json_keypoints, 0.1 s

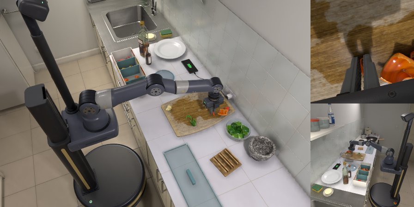R 738 -187 33, 3 -8 -100, 100 -3 4, 7. Base. Camera 118 -925 1226, 21 60 -77, 93 -37 -4
{"arm": {"points": [733.7, -178.0, 153.0, 724.3, -186.8, 32.9, 751.4, -187.7, 33.9]}, "base": [0.0, 0.0, 0.000]}

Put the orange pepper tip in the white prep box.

{"arm": {"points": [734.0, -178.3, 154.1, 725.5, -186.9, 34.0, 750.5, -187.8, 35.0]}}
